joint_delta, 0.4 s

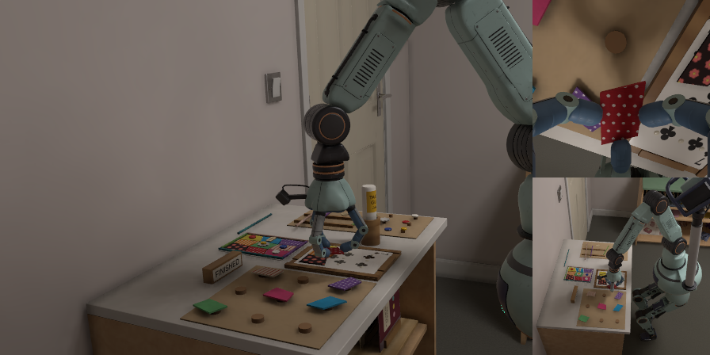R joints -27 15 118 -7 37 135, 348 187 861, 0 1 -100, -22 -97 -1, 33, tips 0 -26 133, 21 13 133, -20 11 132. Torso joints 194. Base. Camera 51 1199 1253, 38 -90 -22, -93 -37 -7

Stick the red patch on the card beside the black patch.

R588503548511445624485t500503499i497498498m502499499 B500500500
